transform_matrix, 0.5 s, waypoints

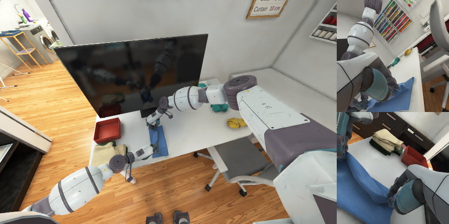R 631 63 313, 0 0 -100, -19 98 0, 0, tips 24 54 151, 32 71 155, 5 65 152. L 427 51 324, 38 -46 -80, -33 74 -58, 0, tips 17 -52 152, 30 -61 154, 6 -67 153. Base. Head -5 48. Camera 103 -7 1073, 67 -6 -74, -9 -100 0
right matrix: -0.982 -0.188 0.005 0.631 -0.188 0.982 0.000 0.063 -0.005 -0.001 -1.000 0.313; gripper: 0.000; thumb: 0.024 0.054 0.151; index: 0.032 0.071 0.155; middle: 0.005 0.065 0.152
left matrix: -0.865 -0.329 0.380 0.427 -0.486 0.742 -0.462 0.051 -0.130 -0.583 -0.802 0.324; gripper: 0.000; thumb: 0.017 -0.052 0.152; index: 0.030 -0.061 0.154; middle: 0.006 -0.067 0.153
base: 0.000 0.000 0.000
head: -0.086 0.836

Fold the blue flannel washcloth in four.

right matrix: -0.981 -0.196 0.007 0.631 -0.196 0.981 0.000 0.062 -0.007 -0.001 -1.000 0.313; thumb: 0.026 0.080 0.138; index: 0.029 0.048 0.145; middle: 0.006 0.059 0.149
left matrix: -0.859 -0.332 0.389 0.427 -0.494 0.738 -0.460 0.055 -0.134 -0.588 -0.798 0.322; thumb: 0.025 -0.084 0.137; index: 0.028 -0.037 0.143; middle: 0.006 -0.058 0.150
base: -0.001 0.001 0.001
